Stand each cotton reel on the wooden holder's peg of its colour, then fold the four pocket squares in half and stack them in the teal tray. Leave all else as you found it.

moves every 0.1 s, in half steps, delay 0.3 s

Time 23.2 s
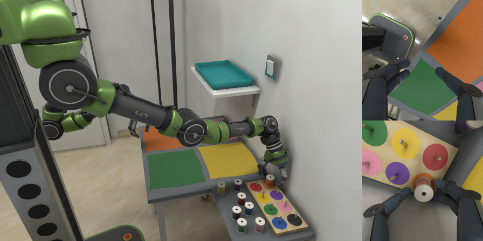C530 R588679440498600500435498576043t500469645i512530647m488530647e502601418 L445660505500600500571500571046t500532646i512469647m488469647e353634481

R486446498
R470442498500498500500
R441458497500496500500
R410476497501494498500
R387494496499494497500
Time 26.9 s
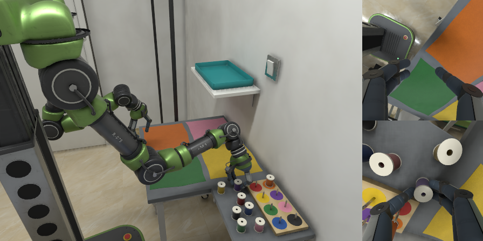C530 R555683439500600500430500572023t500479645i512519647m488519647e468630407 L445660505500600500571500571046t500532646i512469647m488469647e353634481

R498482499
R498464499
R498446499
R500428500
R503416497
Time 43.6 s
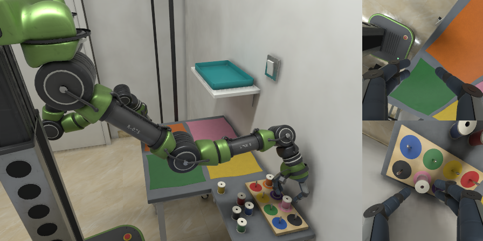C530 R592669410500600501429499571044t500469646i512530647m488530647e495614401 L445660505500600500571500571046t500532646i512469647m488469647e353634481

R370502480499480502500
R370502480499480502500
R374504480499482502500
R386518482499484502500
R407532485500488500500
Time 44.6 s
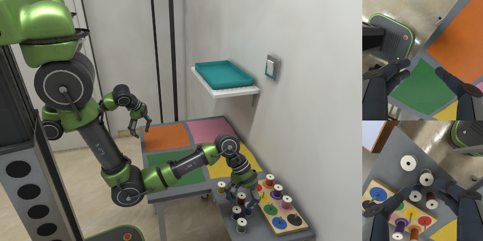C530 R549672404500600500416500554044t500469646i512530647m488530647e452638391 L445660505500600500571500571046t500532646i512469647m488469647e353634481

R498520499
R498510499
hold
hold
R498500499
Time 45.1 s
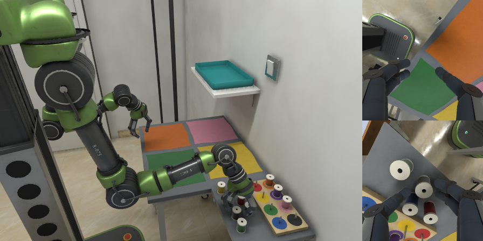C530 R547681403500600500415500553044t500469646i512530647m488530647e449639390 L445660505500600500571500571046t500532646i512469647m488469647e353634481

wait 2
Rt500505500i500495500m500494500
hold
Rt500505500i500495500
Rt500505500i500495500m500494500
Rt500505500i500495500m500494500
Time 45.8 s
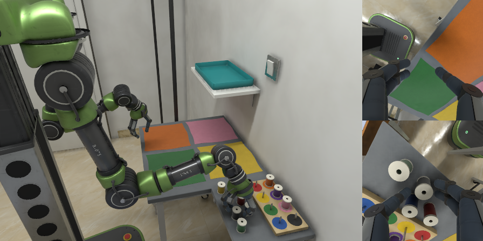C530 R547682403500600500415500553040t500471646i512528647m488528647e449639390 L445660505500600500571500571046t500532646i512469647m488469647e353634481

Rt500505500i500495500m500494500
Rt500505500i500495500m500494500
Rt500501500i500495500m500499500
Rt500503499i500498499m500497499
Rt500507497i500496498m500495497
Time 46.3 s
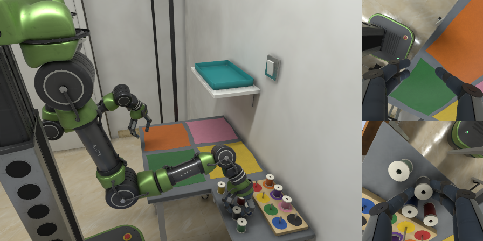C530 R547682403500600500415500553026t500478646i512521647m488520647e449639390 L445660505500600500571500571046t500532646i512469647m488469647e353634481

Rt500510496i500495497m500493497
Ri500494498
Rm500493498
Rt500507498i500493498
hold
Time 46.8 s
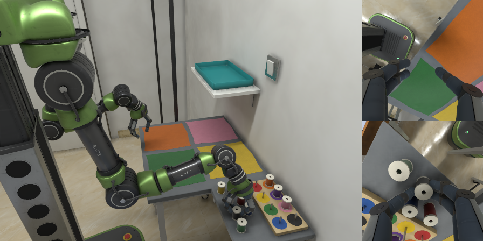C530 R547682403500600500415500553023t500479645i512521646m488519646e449639390 L445660505500600500571500571046t500532646i512469647m488469647e353634481

hold
R498492499
R498482499
R498466499
R498450499
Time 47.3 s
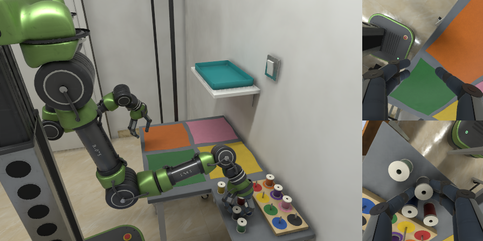C530 R547682403500600500415500553023t500480645i512521646m488519646e449639390 L445660505500600500571500571046t500532646i512469647m488469647e353634481

R498434499
R500422500
R509416499
R523420497499502502500
R551440491499506502500
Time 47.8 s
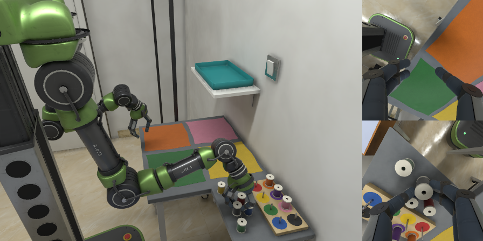C530 R547674403500600500415500553023t500480645i512521646m488519646e450638391 L445660505500600500571500571046t500532646i512469647m488469647e353634481

R579464488499512502500
R600484484500514500500
R609494483500516500500
R614498483501516498500
R614498483501516498500
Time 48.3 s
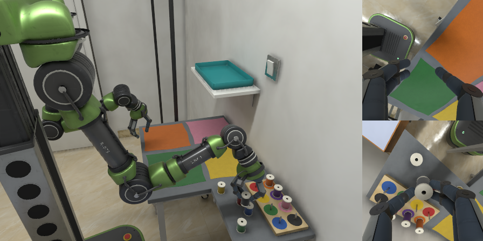C530 R553663402500600500417500555023t500480645i512521646m488519646e460636393 L445660505500600500571500571046t500532646i512469647m488469647e353634481

R613498485499516497500
R614498483499516497500
R614498483498516499500
R609500483500514500500
R591506486501512498500
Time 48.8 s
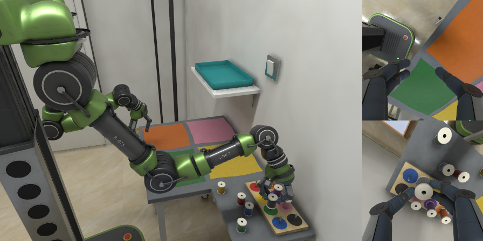C530 R578662399499600500424499565023t500480645i512521646m488519646e480627395 L445660505500600500571500571046t500532646i512469647m488469647e353634481

R566512489501510498500
R537516494
R516514498
R504510500
R500504500
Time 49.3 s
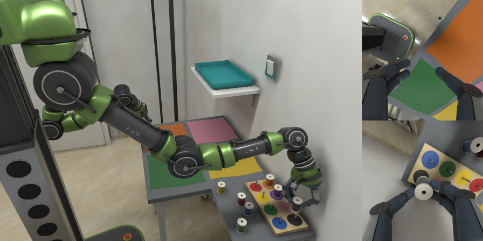C530 R596664396499600500430499571023t500480645i512521646m488519646e498613396 L445660505500600500571500571046t500532646i512469647m488469647e353634481

hold
hold
hold
R497500501
R497504501501500498500
R497510501
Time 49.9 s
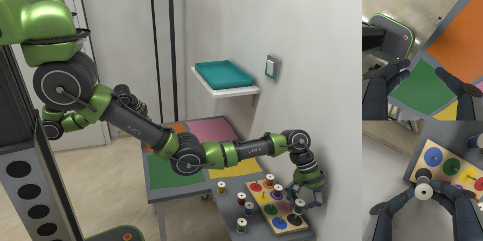C530 R598666396500600500430500572023t500480645i512521646m488519646e500610396 L445660505500600500571500571046t500532646i512469647m488469647e353634481

R496516500
R496520500
R496520500
R497522501
R497522501
R498526499
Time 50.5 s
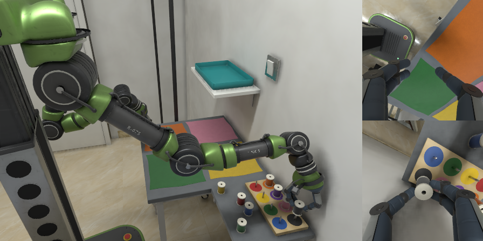C530 R598668396500600501430500572023t500480645i512521646m488519646e500611396 L445660505500600500571500571046t500532646i512469647m488469647e353634481

R498528499
R498528499
R498524499
R497518501
R497512501
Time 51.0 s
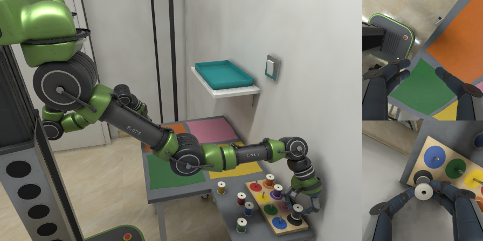C530 R598673396500600501430500572023t500480645i512521646m488519646e500611396 L445660505500600500571500571046t500532646i512469647m488469647e353634481

R497506501
hold
hold
hold
Rt500505499i500494499m500495499
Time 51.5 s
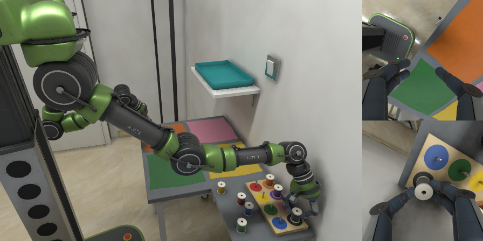C530 R598677396500600501430500572023t500480645i512521646m488519646e500610396 L445660505500600500571500571046t500532646i512469647m488469647e353634481

Rt500502500i500498500m500498500
Rt500499500i500501500m500501500
Rt500498500i500502500m500502500
Rt500497500i500504500m500504500
Rt500497500i500504500m500504500
Rm500504500
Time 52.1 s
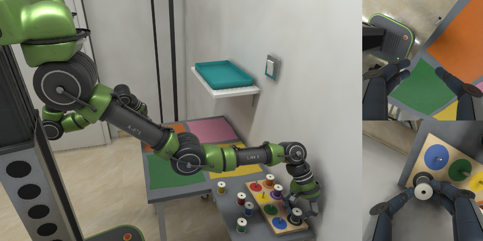C530 R598677396500600501430500572025t500479645i512521647m488520647e500610396 L445660505500600500571500571046t500532646i512469647m488469647e353634481

Rt500498500m500503500
Rt500498500
hold
hold
Rt500499500
hold
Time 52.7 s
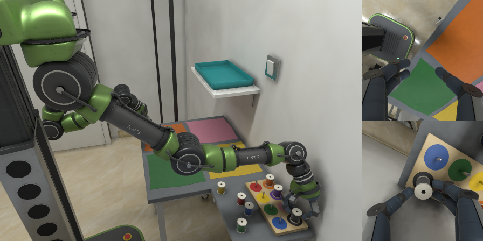C530 R598677396500600501430500572035t500474645i512526647m488526647e500610396 L445660505500600500571500571046t500532646i512469647m488469647e353634481

hold
R498494499
R498490499t500496500i500504500m500504500
R498480499
R496470500
R490454504500498500500
R477444512
R449454528500492500500
R419472544500488500500
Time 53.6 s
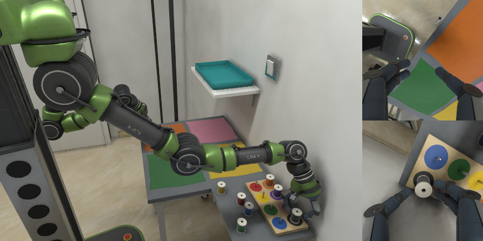C530 R598675396500600501430500572043t500469645i512529647m488529647e500611396 L445660505500600500571500571046t500532646i512469647m488469647e353634481

R396492556500484500500
R386498560500484500500
R385502562499484502500
R383502561499482502500
R385504562499482502500
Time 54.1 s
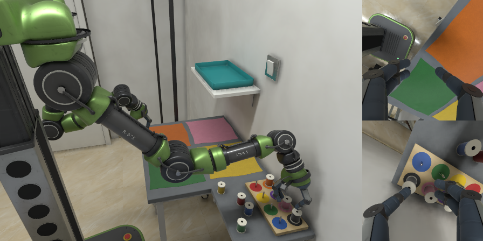C530 R588668402501600501427500568044t500469645i512530647m488529647e490620397 L445660505500600500571500571046t500532646i512469647m488469647e353634481

R386506560499482502500
R399516555499486502500
R416530545499488502500
R444546531
R470556515
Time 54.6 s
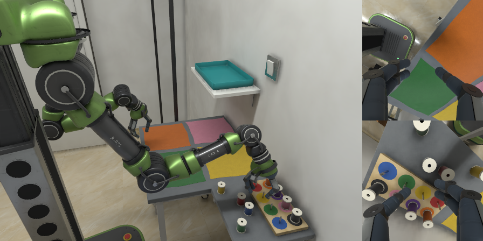C530 R566669414501600500419500559044t500469645i512530647m488530647e471631398 L445660505500600500571500571046t500532646i512469647m488469647e353634481

R487554505502498501500
R496548500
R498532499
R498522499
hold
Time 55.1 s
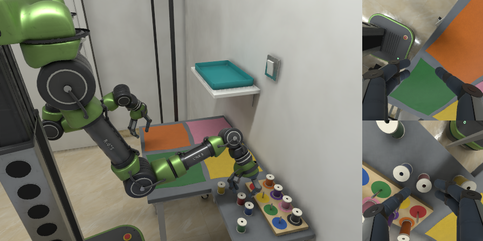C530 R555676420500600499416500555044t500469645i512530647m488530647e461635398 L445660505500600500571500571046t500532646i512469647m488469647e353634481

hold
hold
hold
Rt500504500i500496500m500495500
Rt500505500i500495500m500494500
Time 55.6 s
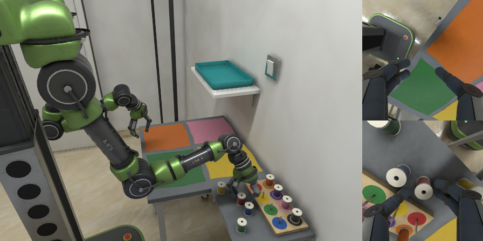C530 R555682420500600500416500554044t500469645i512530647m488530647e460635397 L445660505500600500571500571046t500532646i512469647m488469647e353634481

Rt500505500i500495500
Rt500505500i500495500m500494500
Rt500505500i500495500m500494500
Rt500505500i500495500m500494500
Rt500505500i500495500m500494500
Rt500501500i500495500m500494500
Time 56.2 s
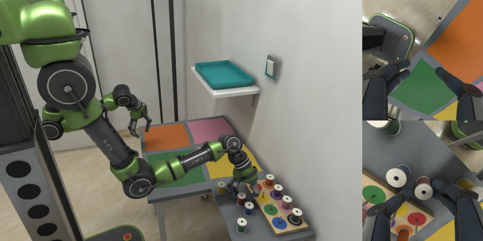C530 R555682420500600500416500554033t500474645i512525647m488524647e460635397 L445660505500600500571500571046t500532646i512469647m488469647e353634481

Rt500502499i500499499m500498499
Rt500506498i500497499m500496498
Rt500510497i500495498m500495497
Rt500510497i500494498m500493497
Ri500493498
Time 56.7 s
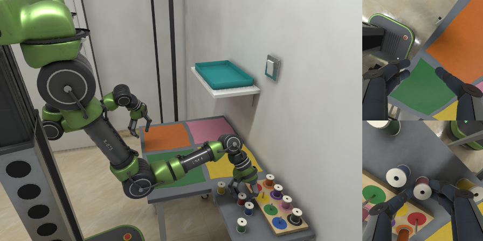C530 R555682420500600500416500554025t500477646i512520647m488518648e460635397 L445660505500600500571500571046t500532646i512469647m488469647e353634481

Rm500492498
hold
hold
R498492499
R498484499
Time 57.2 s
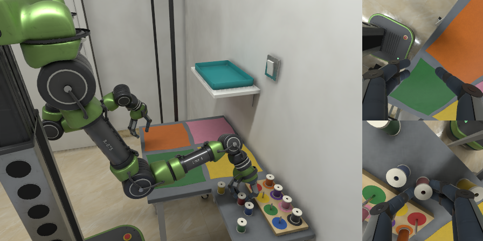C530 R555682420500600500416500554023t500479645i512520646m488518647e460635397 L445660505500600500571500571046t500532646i512469647m488469647e353634481

R498466499
R500448500
R500430500
R500420500
R508416508
